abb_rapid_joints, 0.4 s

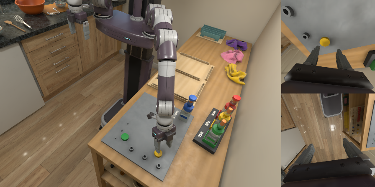R joints -13 -9 33 116 0 39 13, 327 -127 1196, 0 0 -100, 0 100 0, 94. L joints 35 77 9 52 -14 28 37, 517 541 931, 13 23 -96, -87 50 1, 55. Torso joints 896. Base. Camera 940 590 1641, -65 -31 -69, -52 85 10
T_ROB_R: MoveAbsJ [-12.9,-8.7,32.8,116.5,0.0,39.4,12.9], vmax, fine, tool0;
T_ROB_R: g_MoveTo 94.0;
T_ROB_L: MoveAbsJ [35.1,77.4,9.4,51.6,-14.2,28.3,36.6], vmax, fine, tool0;
T_ROB_L: g_MoveTo 54.6;
Set_torso [895.9];
Set_base [0.0,0.0,0.0];

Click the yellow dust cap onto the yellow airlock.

T_ROB_L: MoveAbsJ [33.6,83.2,7.6,46.1,-14.2,29.3,38.0], vmax, fine, tool0;
Set_base [0.0,-0.2,0.0];
